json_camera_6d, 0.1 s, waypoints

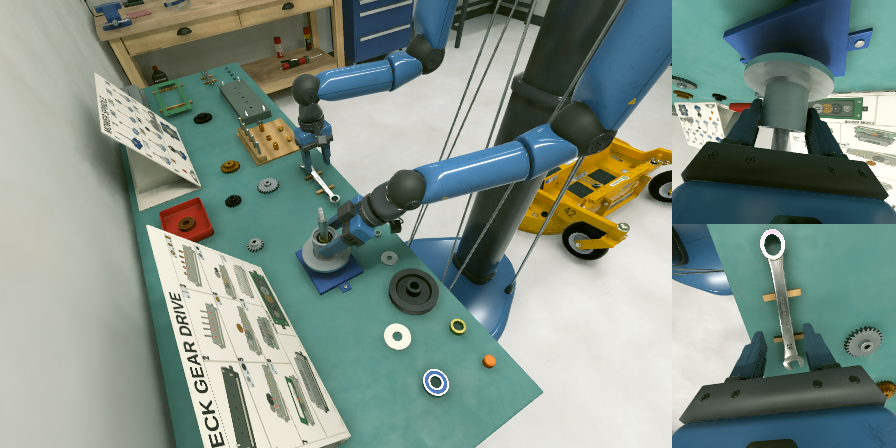R -55 -179 961, 7 66 75, -86 42 -29, 50. L -20 35 742, -70 45 56, -5 75 -66, 58. Base. Camera 673, -7 -66 -75
{"right": {"position": [-0.055, -0.179, 0.961], "rotation": [0.502, 0.624, -0.599, -0.862, 0.419, -0.286], "gripper": 0.050}, "left": {"position": [-0.020, 0.035, 0.742], "rotation": [0.716, 0.486, 0.500, -0.047, 0.749, -0.661], "gripper": 0.058}, "base": [0.000, 0.000, 0.000]}

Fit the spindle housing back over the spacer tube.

{"right": {"position": [-0.054, -0.179, 0.962], "rotation": [0.508, 0.621, -0.597, -0.858, 0.422, -0.291], "gripper": 0.050}, "left": {"position": [-0.019, 0.037, 0.744], "rotation": [0.716, 0.491, 0.496, -0.056, 0.749, -0.660], "gripper": 0.048}, "base": [0.000, 0.000, -0.001]}
